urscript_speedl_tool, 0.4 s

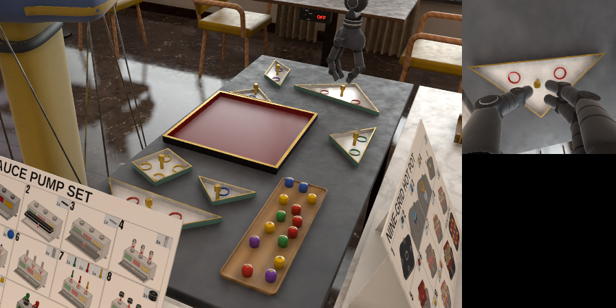R 416 655 1572, 0 100 0, -67 0 74, 21, tips 0 -23 176, 15 20 177, -15 21 177. Base. Camera 737, 1 53 85, 100 -2 0

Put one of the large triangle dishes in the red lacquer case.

speedl(in_tool([0.005, -0.008, 0.008, 0.00, 0.00, 0.00]), a=5)
rq_move(224)
set_thumb([0.000, 0.008, 0.000])
set_index([0.000, -0.009, 0.000])
set_middle([0.000, -0.009, 0.000])
set_base([0.000, 0.000, 0.000])
